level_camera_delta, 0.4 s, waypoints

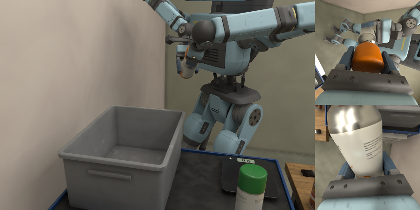R 132 249 1143, 2 86 -51, -100 0 -4, 65. L 136 161 1012, -4 51 86, 31 -81 50, 65. Camera 546, 0 34 94, 100 -1 0

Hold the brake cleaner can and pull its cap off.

R500554500500500500494 L501555500500500500494
